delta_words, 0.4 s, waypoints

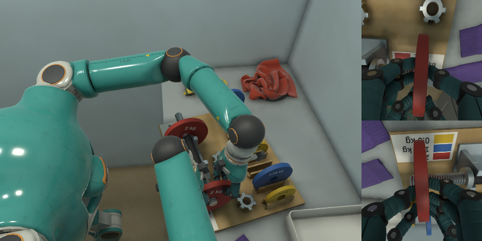R 49 673 337, 33 94 13, -30 -2 95, 10, tips 0 -13 145, 12 14 146, -12 14 146. L 107 679 354, -9 100 0, 30 3 -95, 10, tips 0 13 144, 12 -14 146, -12 -14 146. Base. Camera 826, -1 76 66, 100 1 0

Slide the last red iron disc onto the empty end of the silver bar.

R left 16 up 3 away 50 tipaway 0 close 10t500531482i500475488m500475487 L left 17 up 4 away 51 tipaway 0 close 10t500471482i500524488m500524488 B500500500
